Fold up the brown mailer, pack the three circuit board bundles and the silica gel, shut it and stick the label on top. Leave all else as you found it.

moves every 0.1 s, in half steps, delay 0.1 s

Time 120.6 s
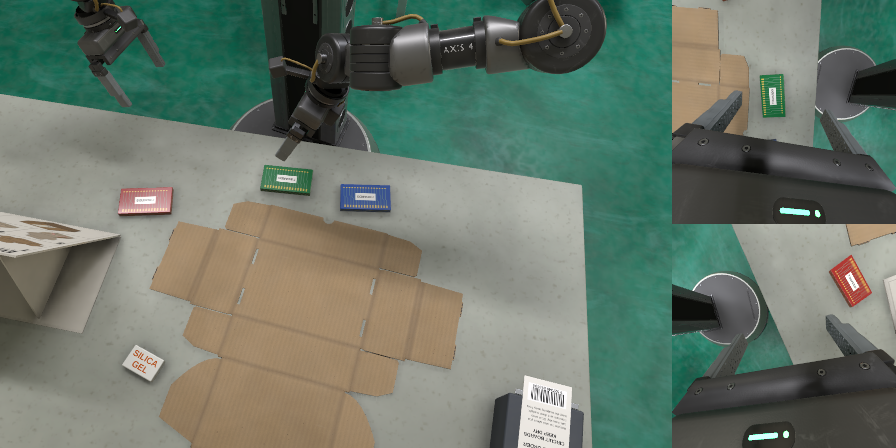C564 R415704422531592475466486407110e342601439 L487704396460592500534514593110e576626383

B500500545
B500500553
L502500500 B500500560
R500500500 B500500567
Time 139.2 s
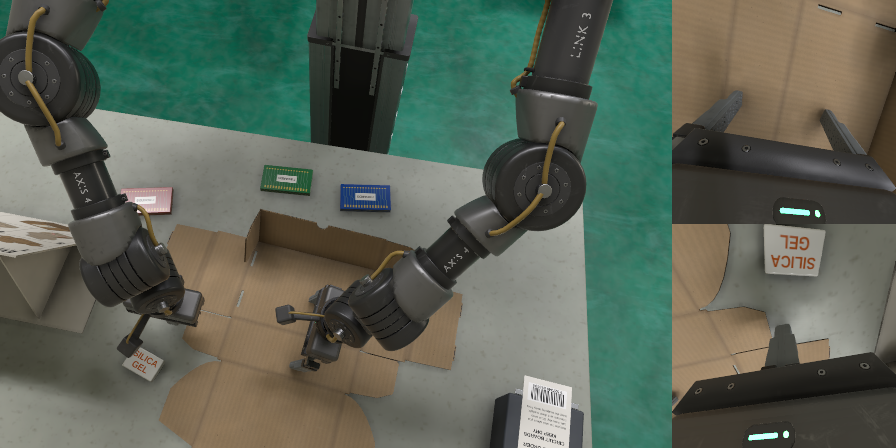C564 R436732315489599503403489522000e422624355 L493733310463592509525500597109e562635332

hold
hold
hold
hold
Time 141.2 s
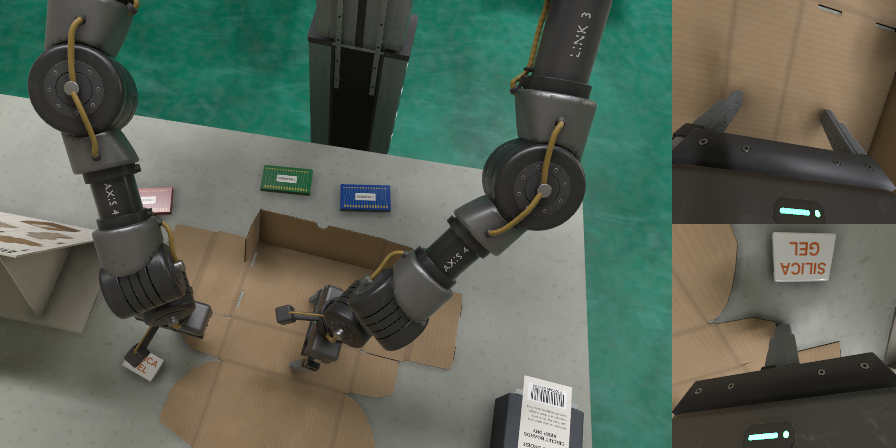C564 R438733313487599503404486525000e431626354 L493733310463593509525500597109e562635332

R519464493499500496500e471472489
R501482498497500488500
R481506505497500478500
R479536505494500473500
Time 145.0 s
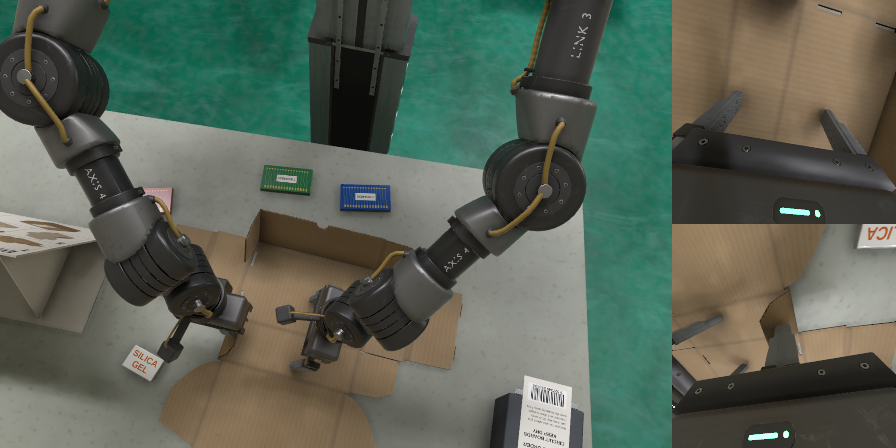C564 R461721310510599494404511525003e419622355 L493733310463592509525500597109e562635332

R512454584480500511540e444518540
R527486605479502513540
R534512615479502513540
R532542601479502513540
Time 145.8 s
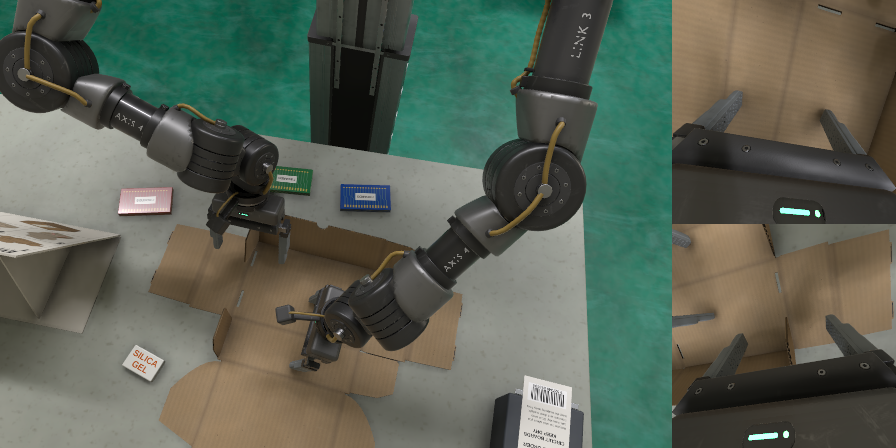C564 R468725345493593465403502524110e410640374 L493733310463592509525500597109e562635332

R493528471e505492488
R489514453e504486483
R485506446e504486481
R487508456500500500500e505490485
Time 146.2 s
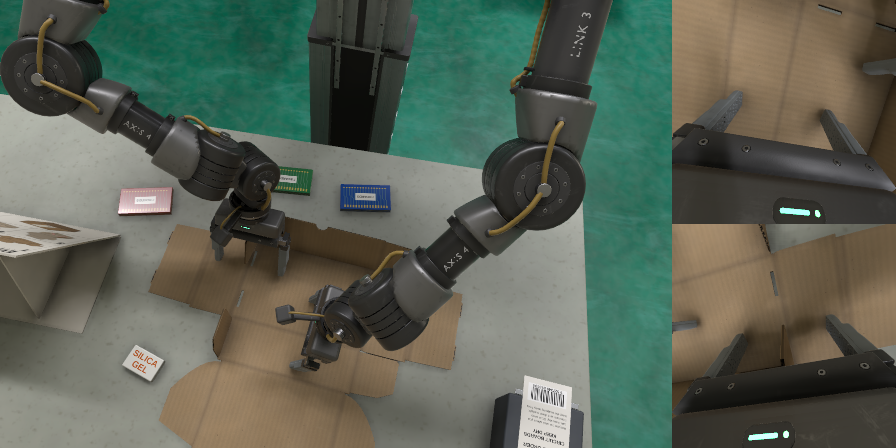C564 R467732341492593463403501524110e411639373 L493733310463592509525500597109e561635332

R492512475
R498514490
R499520496
R499524496
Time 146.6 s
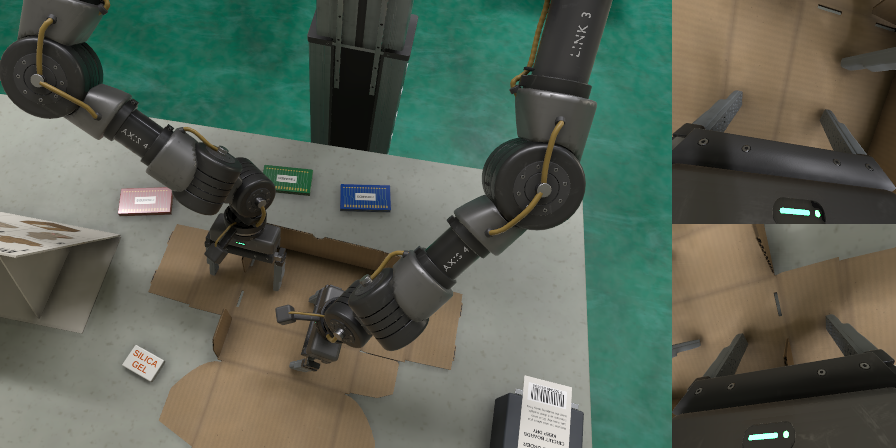C564 R465733335491593463403501524110e412638371 L493733310463592509525500597109e561635332

hold
L501520506
hold
hold
L501484506
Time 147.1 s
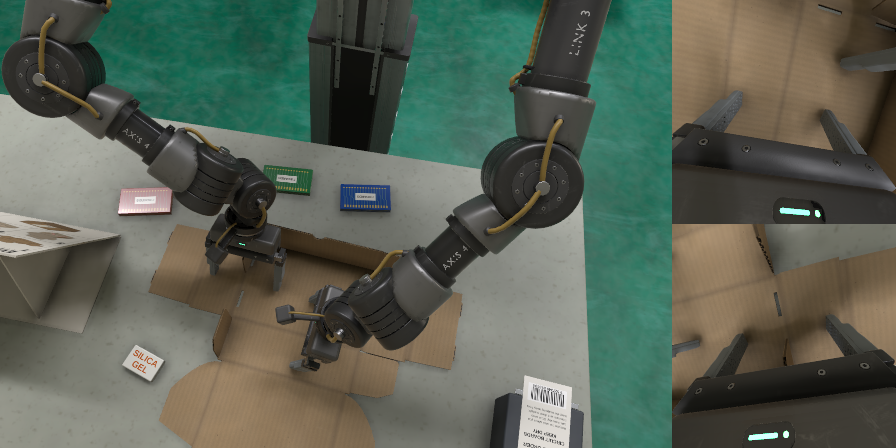C564 R465733335491593464403500525110e413638371 L493733310463593509525500597109e561635332

L504446507500500498460
L510410508500500498460e566466468
L525404521499500496460e573462468
L549428544500500498465
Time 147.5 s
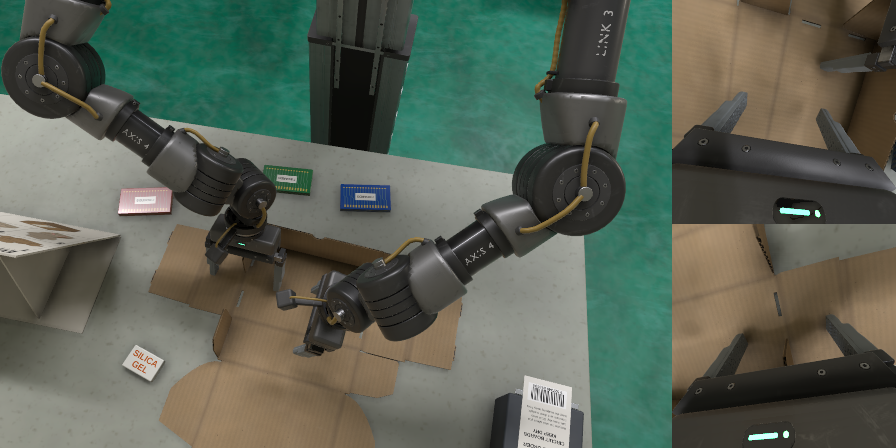C564 R465733335491593464403500525110e413639371 L496717314465593508525501597083e574630327

L573462567501500498500
L585484579501500498500
L588490584501500498500
L588494584
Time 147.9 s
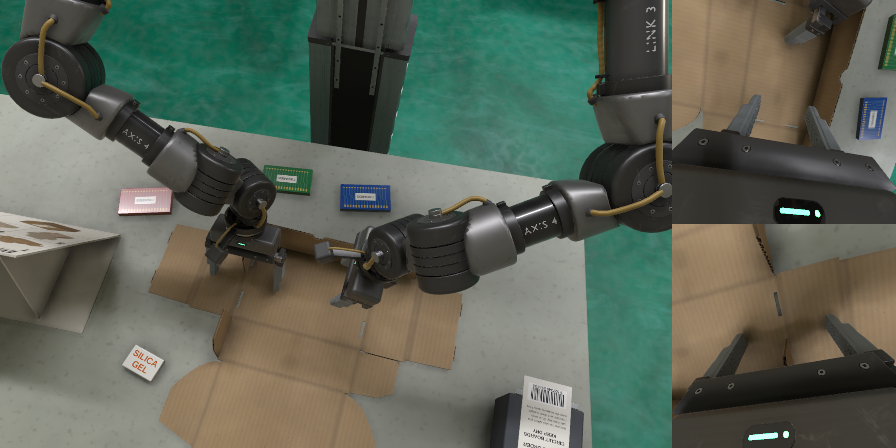C564 R465733335491593464403500525110e413639371 L513711331467594508525501597062e595631330

L588494584501500498500
L588494584501500496500
L585498581e582494540
L577520572500500498500e575500548
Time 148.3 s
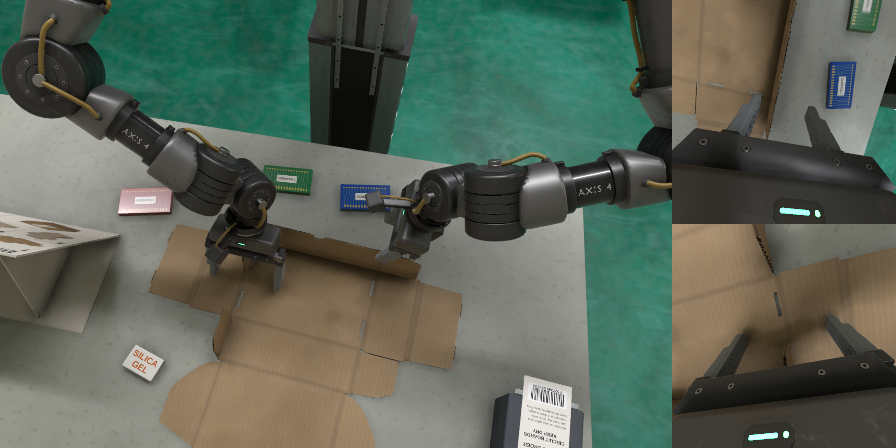C564 R465733335491593464403500525110e413639371 L530709348468595508525500597062e610631337

L566546562500500498500
L539562536
L512566499501500498500
L492548442
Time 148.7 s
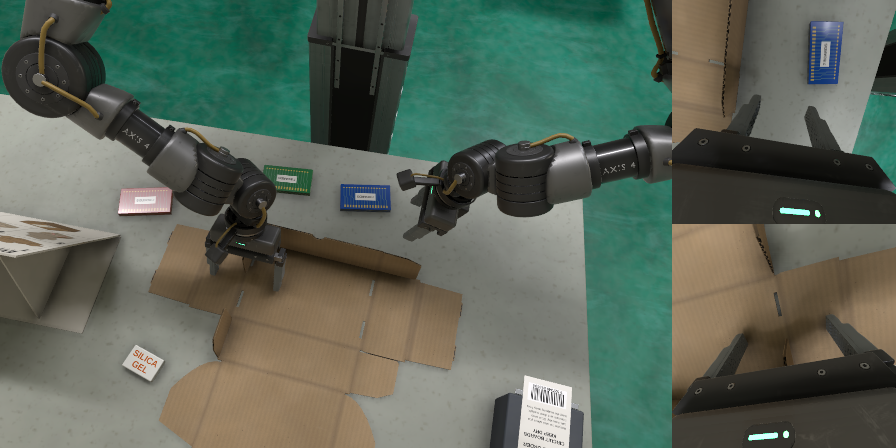C564 R465733335491593464403500525110e413638371 L541719359470595507525501597062e623633348

L483522395
L473504406
L465500438
L455500466
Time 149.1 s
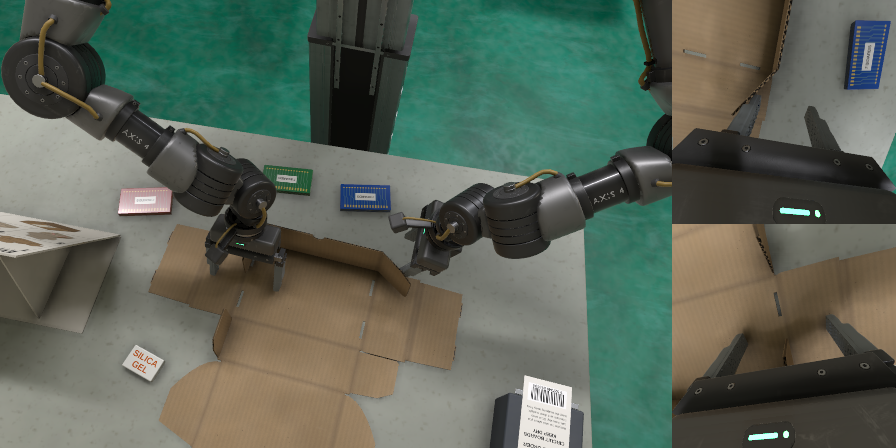C564 R465733335491593464403500525110e413638371 L537724342470595508525500597062e614634342

L447502478
L441502483
L439502486500500500488
L447502500e454508486
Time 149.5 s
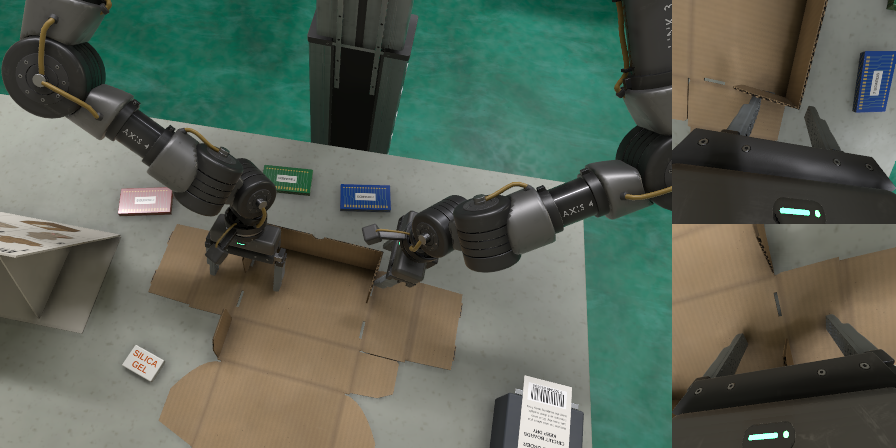C564 R465733335491593464403500525110e413638371 L526724338470595508525500597062e607636339

L458502512500500500466
L473500508
L488502501500500500465
L496502501
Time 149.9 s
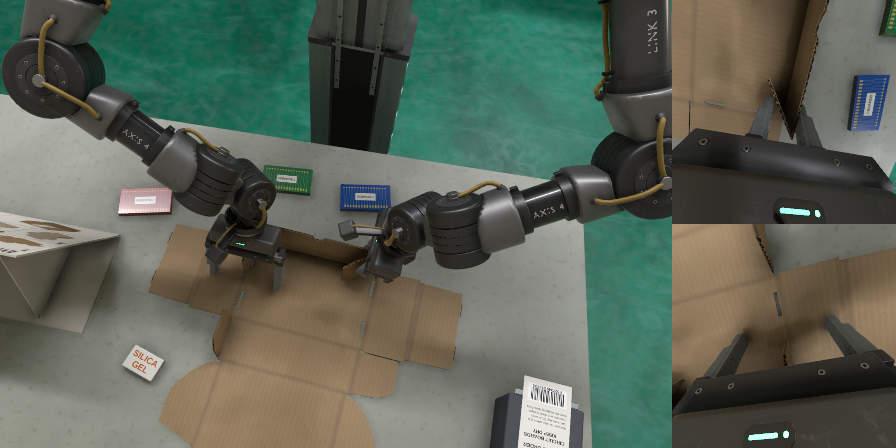C564 R465733335491593464403500525110e413639371 L519724340470595507524500597022e599638338

L499502506500500500492
L499502506
L500502508
hold
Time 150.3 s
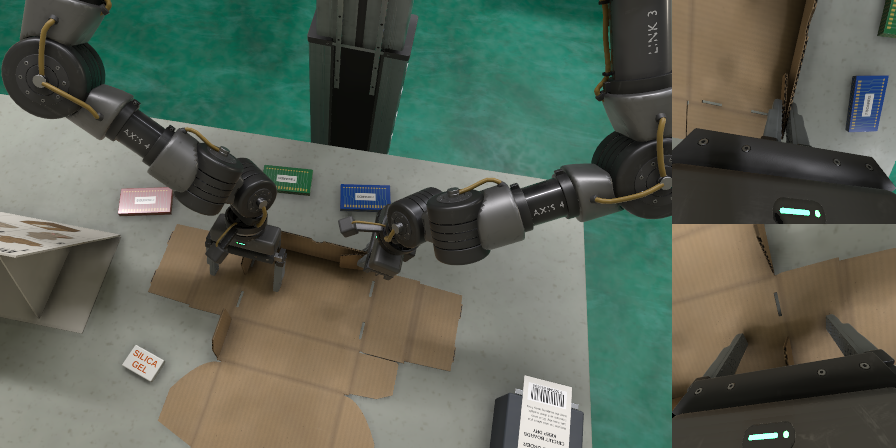C564 R465733335491592463403500525110e413639371 L519724342470595506524502597008e599638338

hold
hold
L500496498504502499514
L503482493
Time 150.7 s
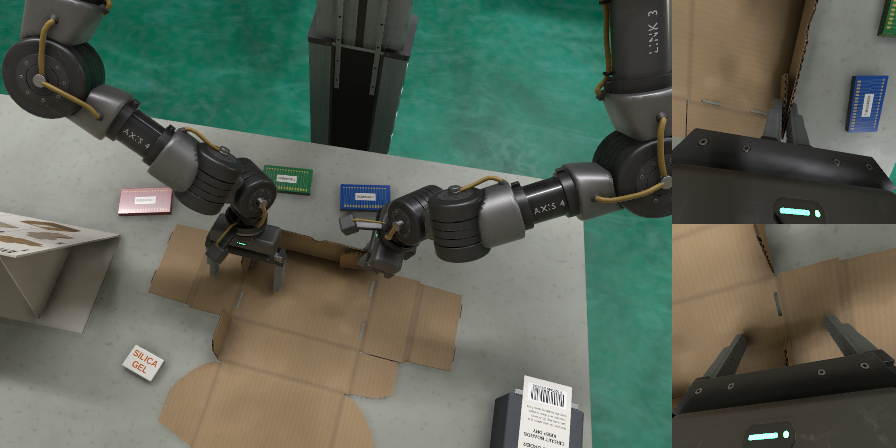C564 R465733335491592463403500525110e413639371 L519723342470595506524502597008e599638338

L512442489
R498524499 L525412484504498499500
L531438466503482495500
L532480445504462491478
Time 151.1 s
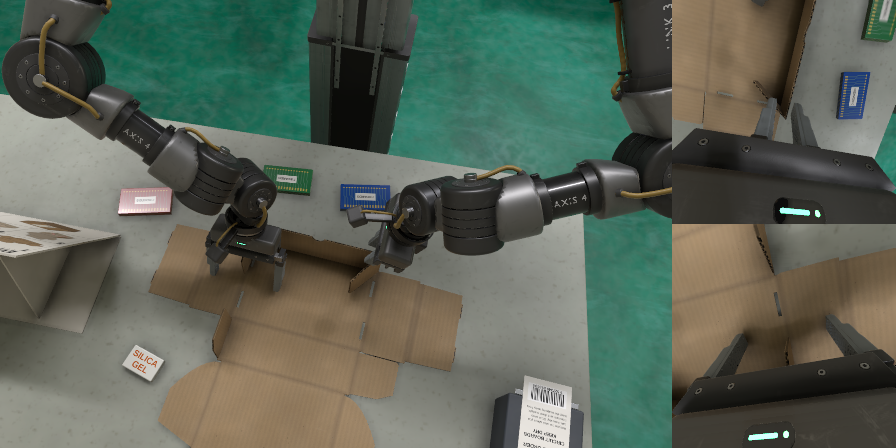C564 R465733335491592463403500525110e413638371 L523711340470595506522501598022e603633335

L533500424503446487500
L539502415503438485500
L538508411502436483500
L534516410502434483500e479488482
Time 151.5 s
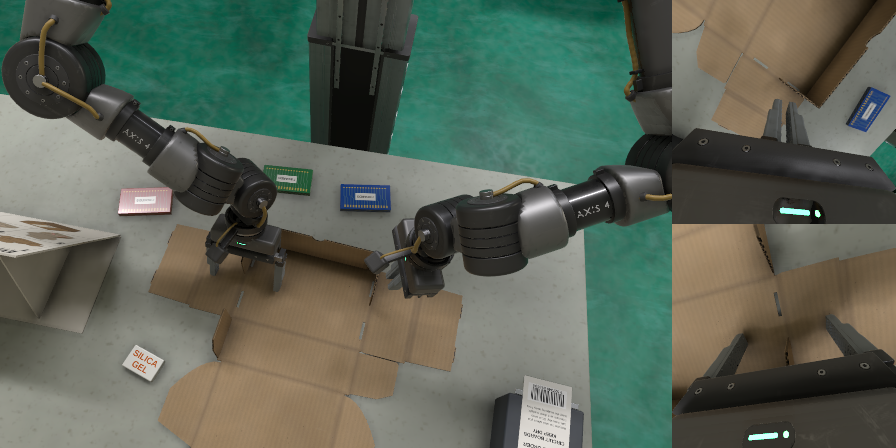C564 R465733335491592463403500525110e413639371 L532710322481598496475499597000e604629332

L526528410502434483500
L518538413502434483500
L508548420502434483500
L503556425502434483500
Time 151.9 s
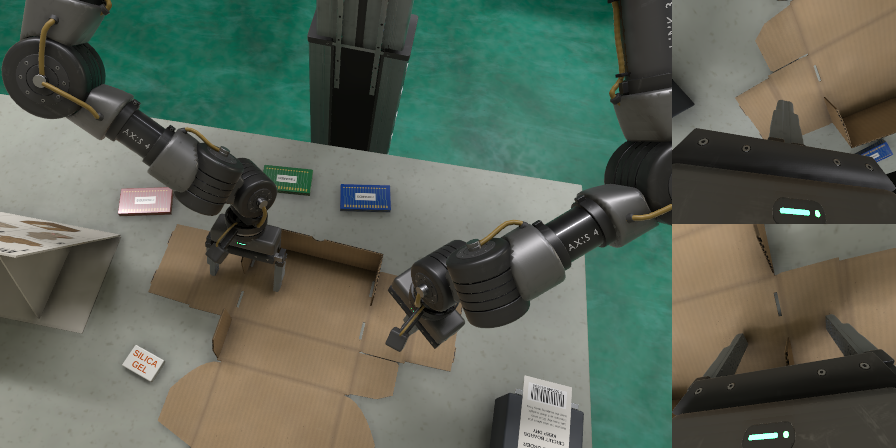C564 R465733335491592463403500525110e413639371 L537716306494600492436502577000e598628330

L497558429500436484500
L494558433500438484500
L493552444501446485500
L494542456499458488500
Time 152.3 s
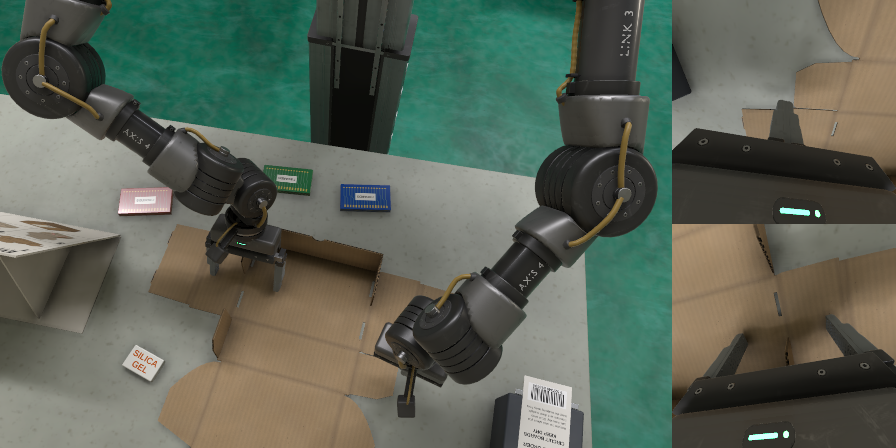C564 R465733335491592463403500525110e413639371 L537729290510599496407511535000e571631328

L497526472498476492500
L497510488500492498500
L499504494
L499504496
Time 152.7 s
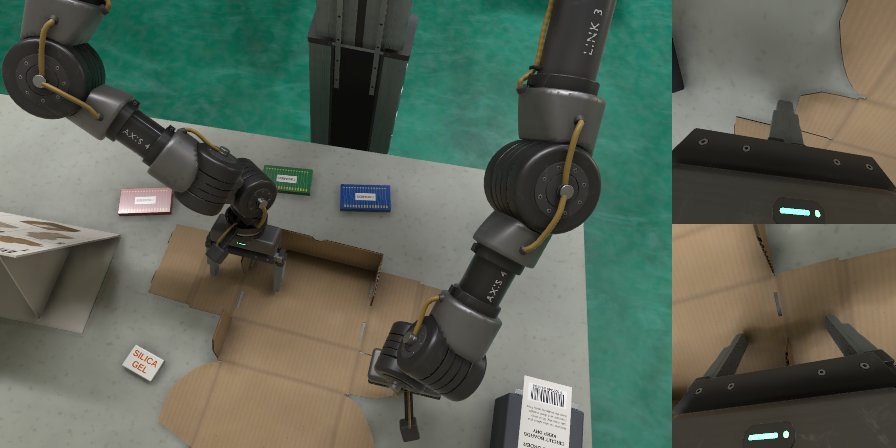C564 R465733335491592463403500525110e413639371 L537732287513599497404514524000e562631328

hold
L493510496
L490516494
L491514496
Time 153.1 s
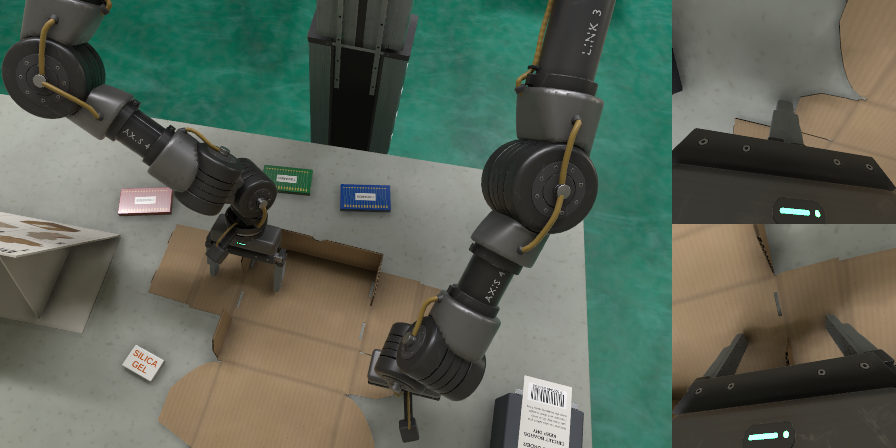C564 R465733335491592463403500525110e413639371 L536733287513599496404514525000e559631329

L493510497
L489508498
L487504499
L489500498
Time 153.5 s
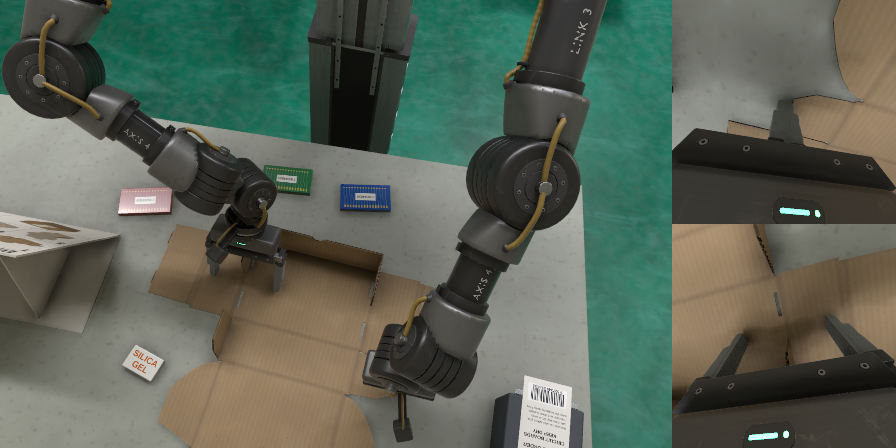C564 R465733335491592463403500525110e413639371 L535735287513599496404514525000e556631330

L491496498
L491488498
L489478498
L482466500
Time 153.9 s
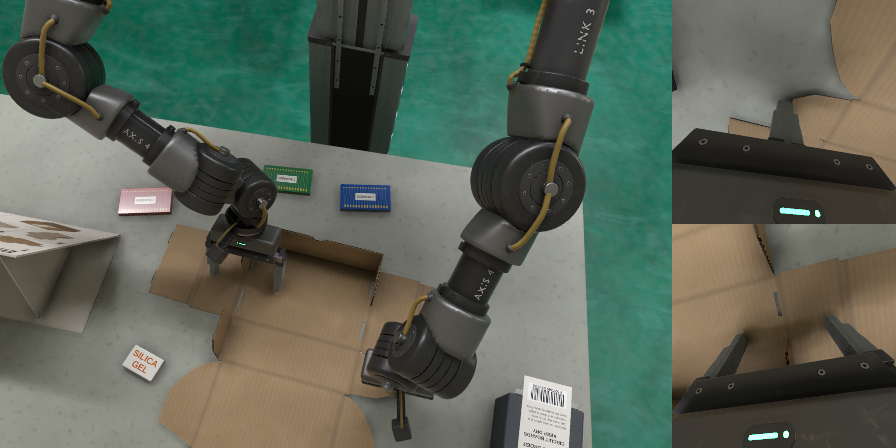C564 R465733335491592463403500525110e413639371 L534732287514599496404514524000e558631329

L478462501
L495480497504500509500
L519506491507500519500
L522534491506500525500
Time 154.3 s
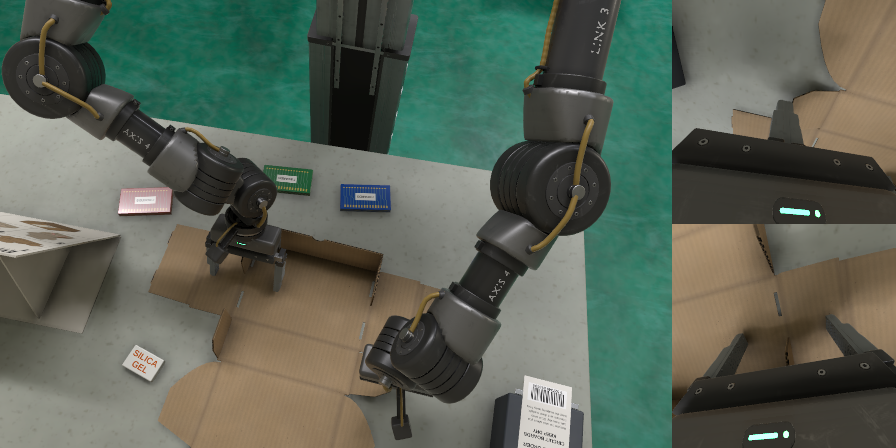C564 R465733335491592463403500525110e413639371 L534727287508600498403508525000e567630327

L509552494506500527500
L491540498505500521500
L479512499504500518500
L478488501507500519500
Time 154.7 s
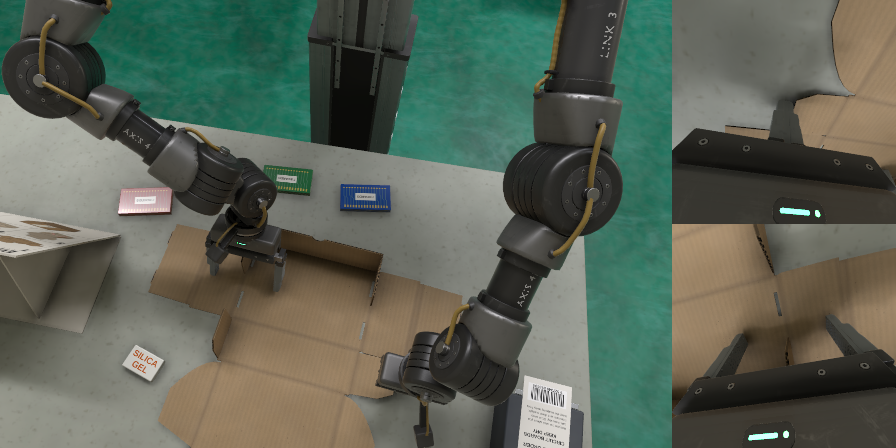C564 R465733335491592463403500525110e412638371 L534734287493600501403492525000e568632329

L478472503508500525500
L470464505509500529500
L463462509508500527500e542494496
L451464510504500518500e524494496
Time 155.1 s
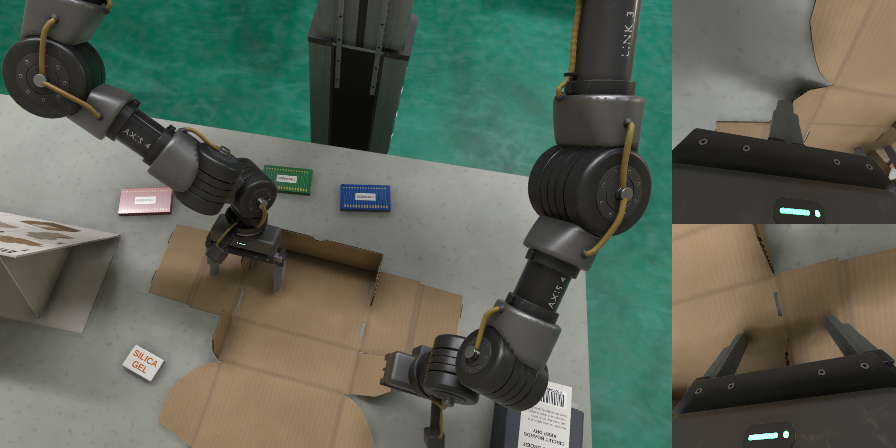C564 R465733335491592463403500525110e412638371 L531726288473596507407473523000e578631328

R498524499 L444470513501500506500e502500501
L444482517488498484500e494510508
R498524499 L450490522471496466500
L447502521474496467500
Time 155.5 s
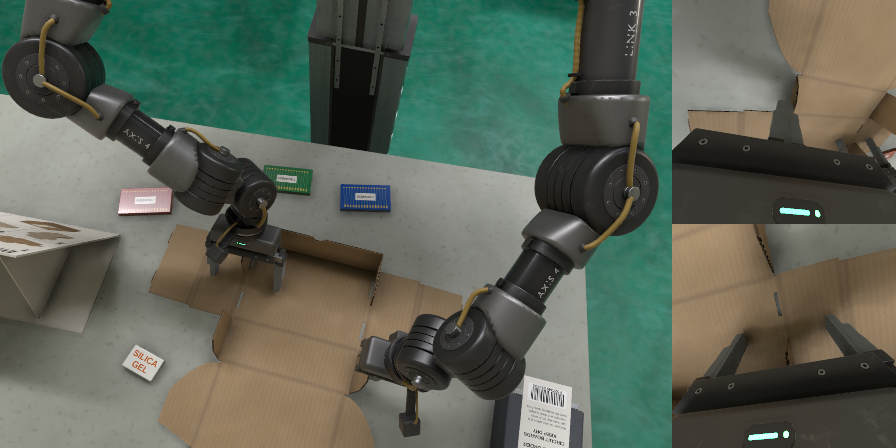C564 R465733335491592463403500525110e413639371 L520721292483598497404484525000e577633329

L442516516487498480500
L445530511499500494500
L454538507503500505500
L468540504502500510500
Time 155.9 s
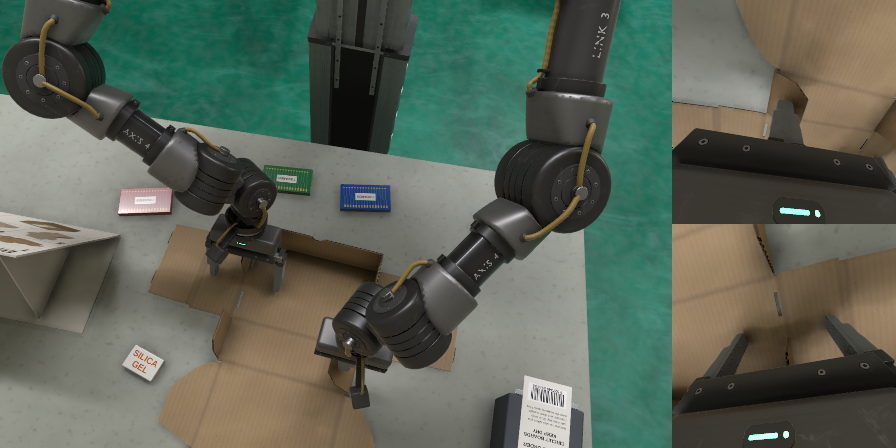C564 R465733335491592463403500525110e413639371 L509725295490599492403492524000e567634330

L480538503502500510500
L490528500
L493518497
L495510497
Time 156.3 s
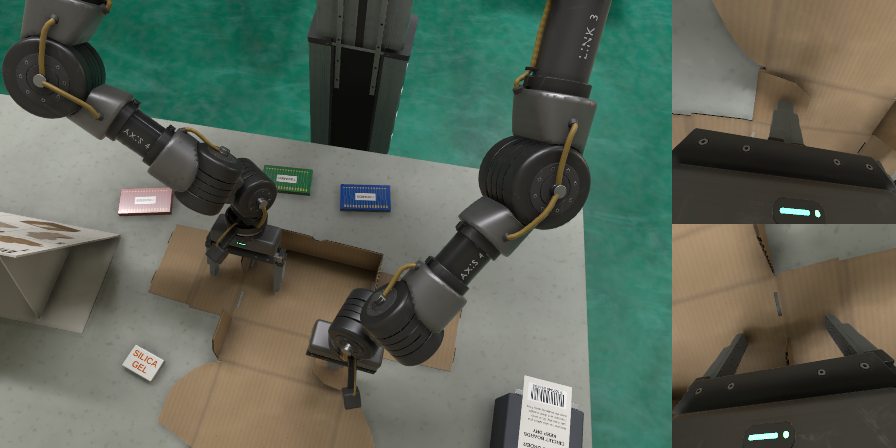C564 R465733335491592463403500525110e413639371 L506732296485599493404487524000e562637333

L497506497500500502500
hold
hold
hold
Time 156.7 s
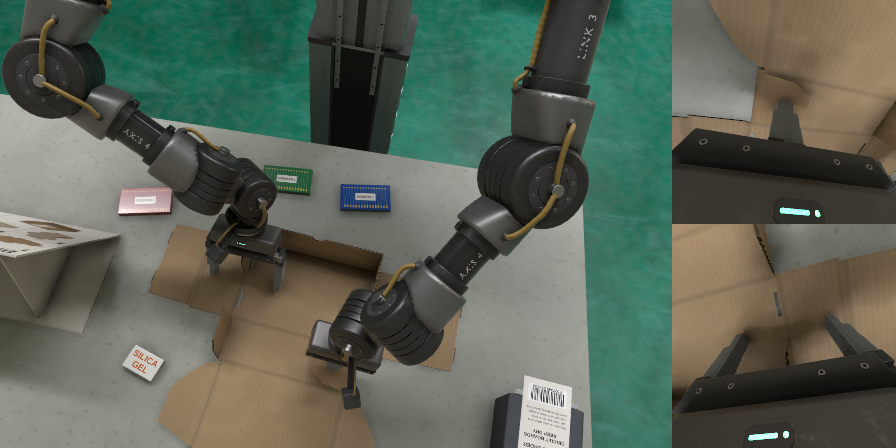C564 R465733335491592463403500525110e413639371 L505732296484598493404486524000e562637333

hold
L499504494
L496506493
L496506493
hold
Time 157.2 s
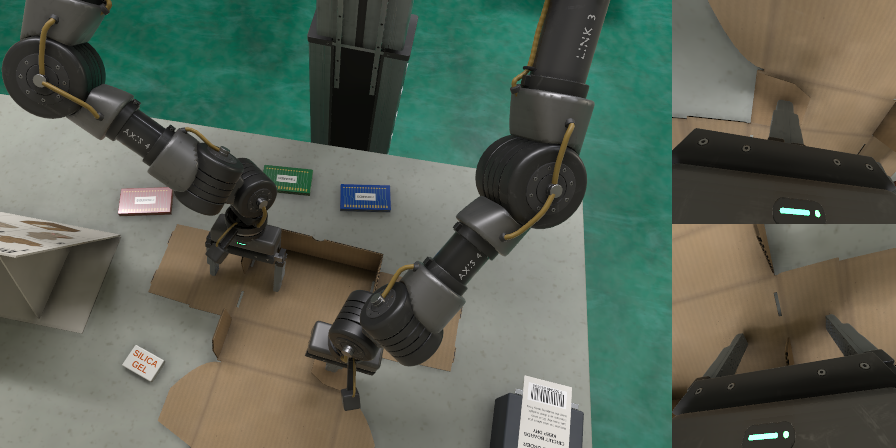C564 R465733335491592463403500525110e413639371 L505732296484598493404486524000e562637333

hold
L520472487510502489500
L538442479518504479514
L529444477518502481509
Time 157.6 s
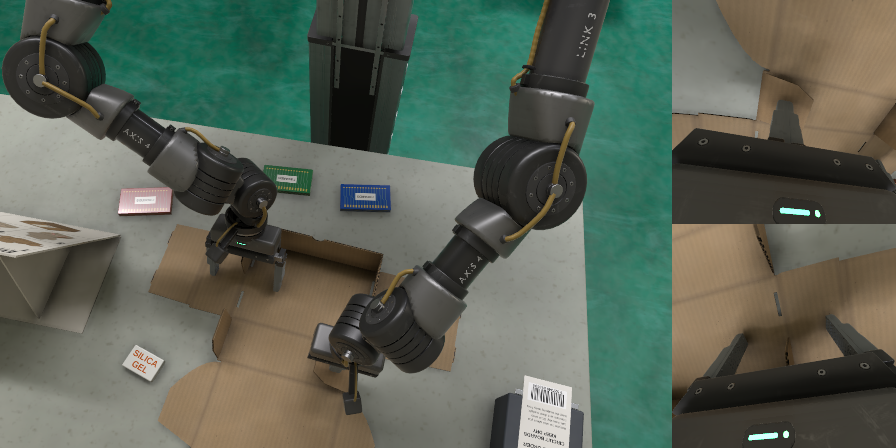C564 R465733335491592463403500525110e413639371 L509726294490600499404491525000e559632330

L511466485513500487500
L504474489512500489500
L501474487510502489500
L500472482508500492500
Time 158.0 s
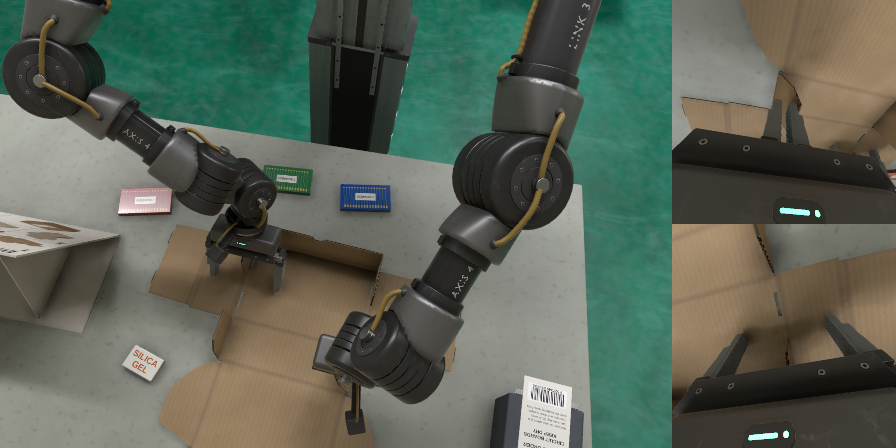C564 R465733335491592463403500525110e413639371 L511719292499600508403497525008e548623326

L499472478506498492500e436454499
L501482485508500492522e459468500
L505498495511502493500e495492497
L510506491513502495500e518508496
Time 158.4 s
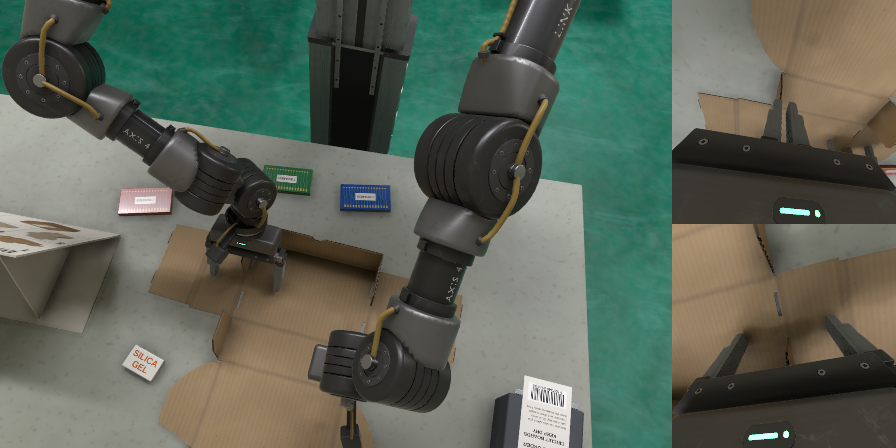C564 R465733335491592463403500525110e413638371 L512714289503599513403500524013e540617326

L512504483512500497500e516504496
L509524494510500498500e512522507
L503554503503500497470e513556528
L501556506e509556531
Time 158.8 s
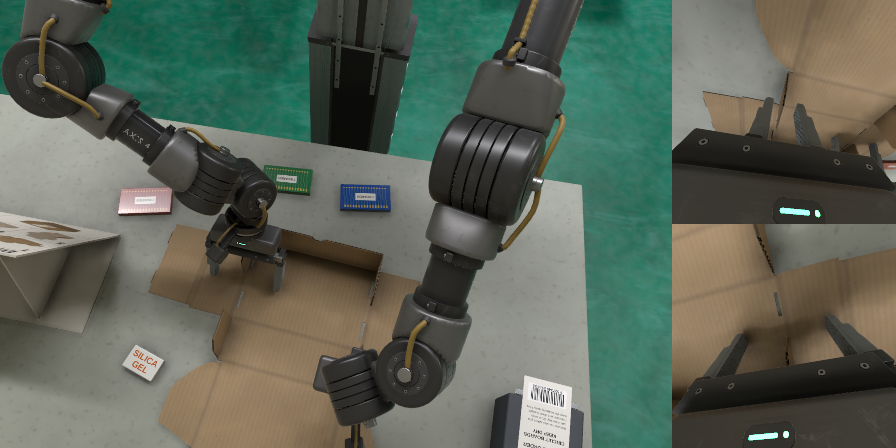C564 R465733335491592463403500525110e413639371 L514719289505598521403500525030e543623328

L500528498
L497510495498500500500
L497506495
hold
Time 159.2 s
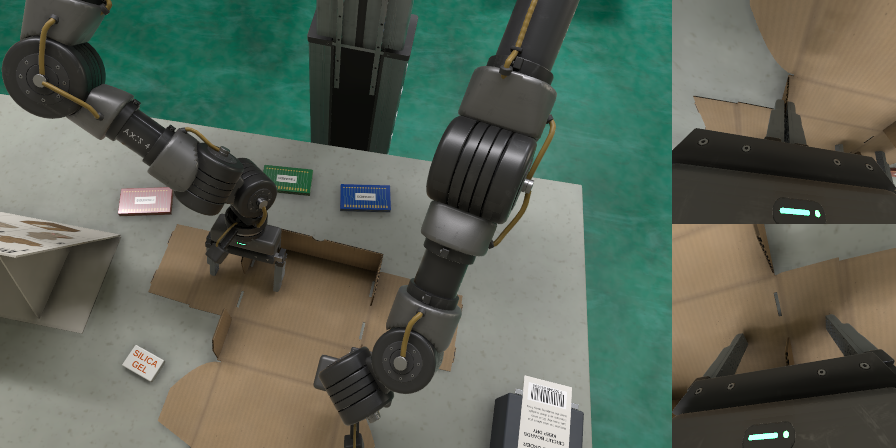C564 R465733335491592463403500525110e413639371 L514722290505598520403500525002e544626330

hold
L500502492492500502500e520520508
L501498498482500504500e545544516
L502496501475500506500e561558524
L502496508471500507500
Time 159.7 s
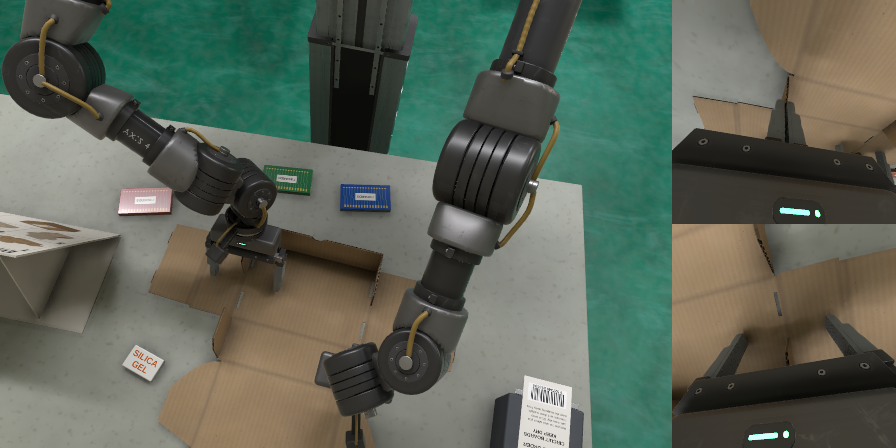C564 R465733335491592463403500525110e413638371 L514722290504599516403500525002e548630331

L502496510469500507500
L503494514465500508500
L506496517461500509500
L507498519461500509500e594554558
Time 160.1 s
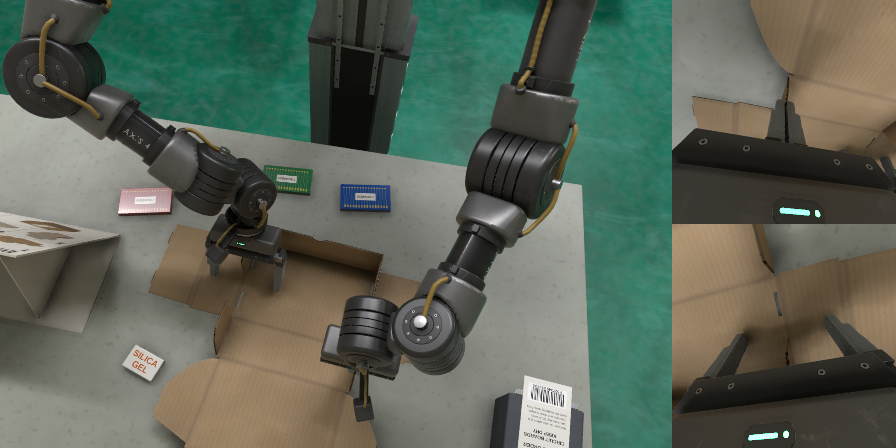C564 R465733335491592463403500525110e413638371 L515719293498600494403500525002e563645342

L507498519463500511500e597534545
L508500523463500511500e600516530
L507502529463500509500e600496513
L509506539467500508500e587480496
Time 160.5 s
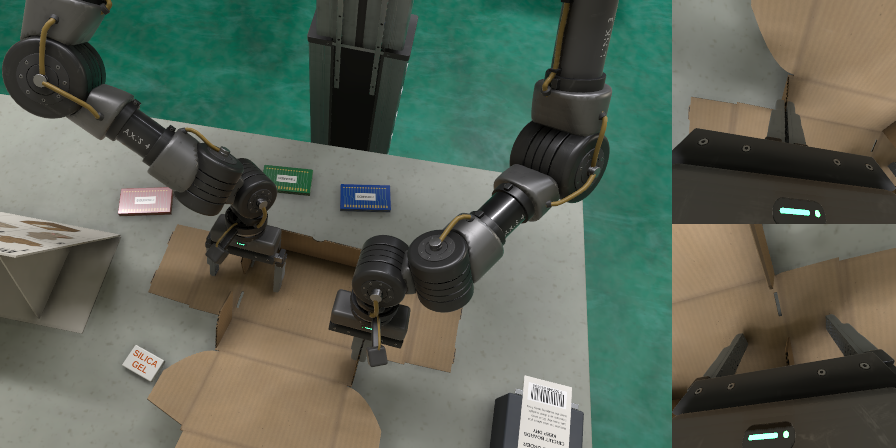C564 R465733335491592463403500525110e413639371 L516717298491593464403500525002e584653352

L512514551483500506500e559482496
L514526558e533496509
L511538563e518506514
L510550561
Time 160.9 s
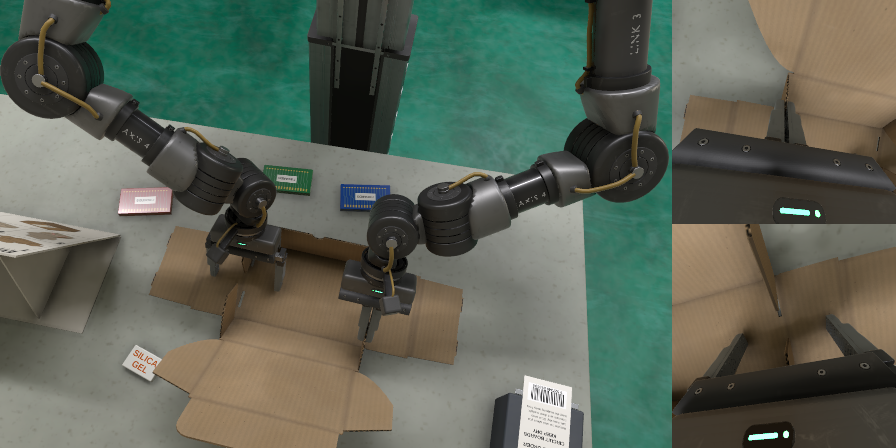C564 R466733335492592463403500523110e413638371 L519717307487583446403500523003e599648350

L507558546
L503562528
R496524499 L497554513512504497500
hold
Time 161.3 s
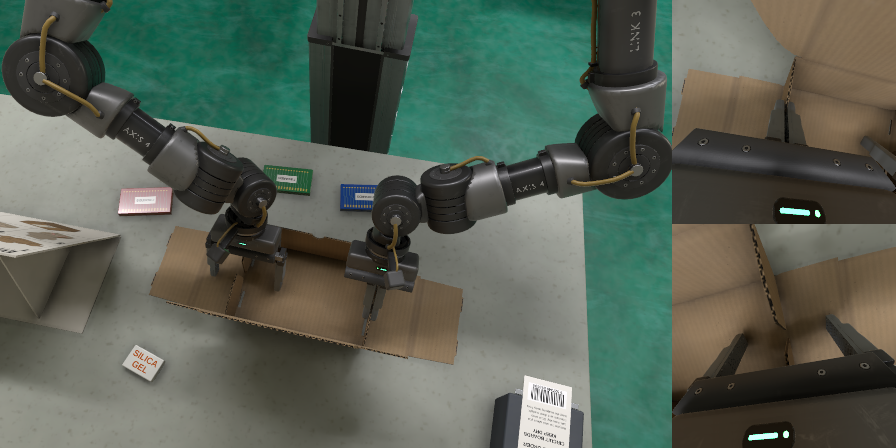C564 R466733335491592462403500523110e413638370 L521722316488583446403500522002e600648350

L493530489
hold
hold
R496518501494500499460
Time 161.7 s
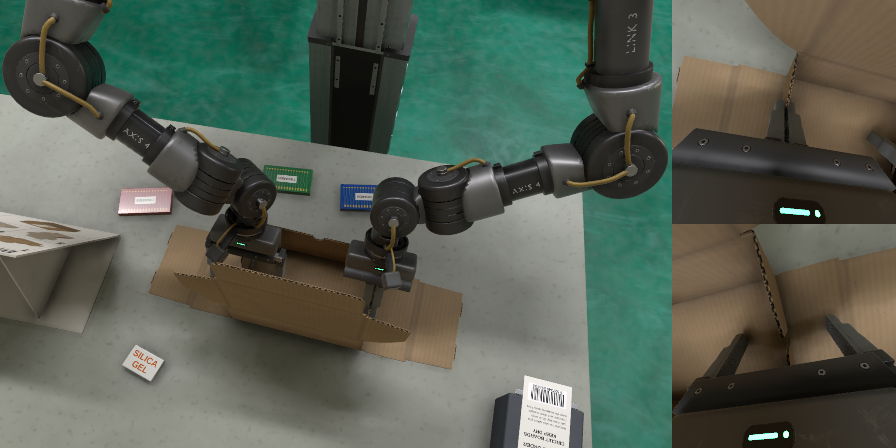C564 R465733335491593463403500524110e413638371 L521725317488584448403500524002e599650352

R496514501488500501460
R496514501490500500460
R498514500494498499460
R500514502496498499460
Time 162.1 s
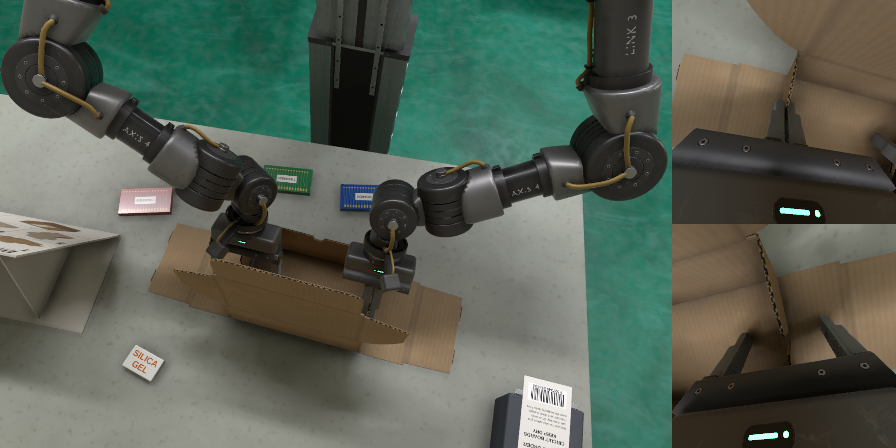C564 R465733335490591460403501525089e412639371 L520725316487584448403500524002e599649351

R504514501496500499460
R506514501496500499460
R506514499496500501460
R504514499496500501468
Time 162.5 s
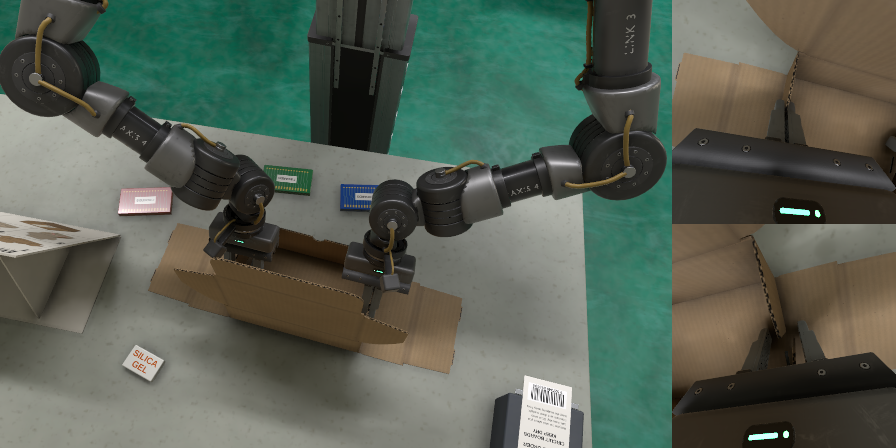C564 R465733335491591460403501524032e411638372 L520725316487584448403500524002e599649351

hold
hold
R500516502 L501516498506500499520
R500520502 L504504499506498499500
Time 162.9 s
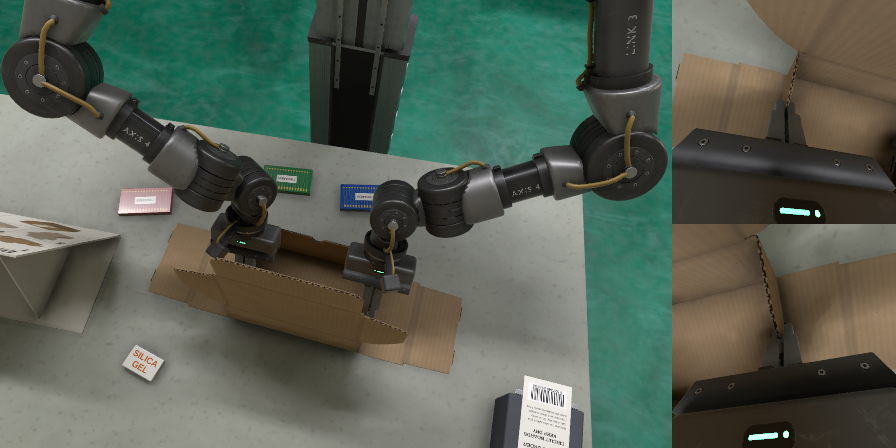C564 R465733335490591460403500525003e412639371 L520725316487585448403500525002e599649351

R500524502 L504490501504496499500
L500474502
L499468504504500501500
R500524502494500499500 L500466508514502509500e520514534
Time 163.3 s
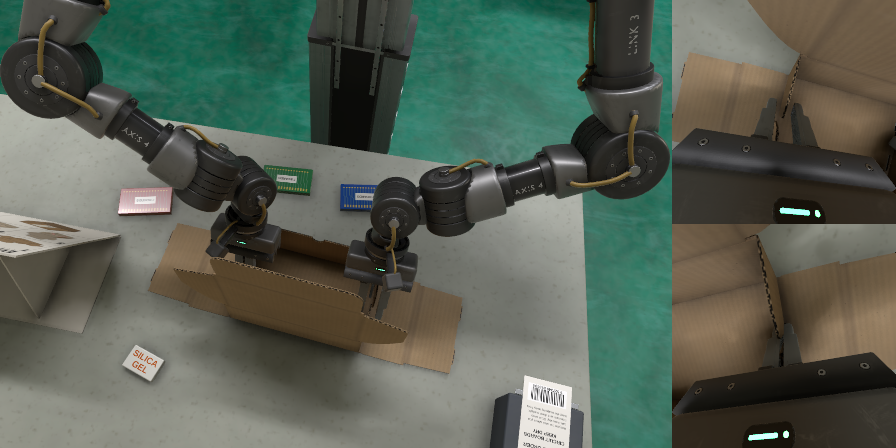C564 R465733335490591460403501524003e412639372 L521722316488585449403500523022e600650353

L504466507527502516500e518524551
L512466505529502520500
L515476503516502517500e514516540
L513488495492500510500
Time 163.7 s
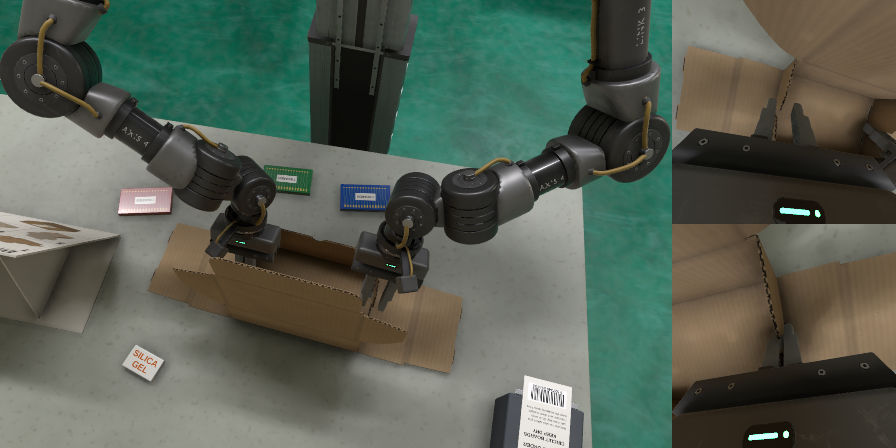C564 R465733335491591460403501524003e412639372 L523713319476590464404484523022e605655364

L511496487477500508500
L514496489473500506500
L518496488471500507478e541482507
L529496483465500508500e533496527
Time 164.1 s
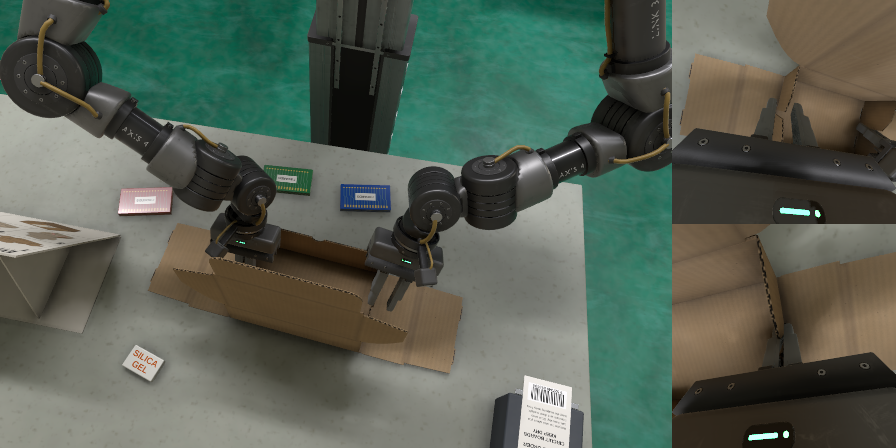C564 R465733335491591460403501524003e412639372 L525712317472583452405483526022e613651364

L542494478459500510500e532506546
L554492477461498509500e533502544
L562492477470498505500
R500524502 L561494479484500502500
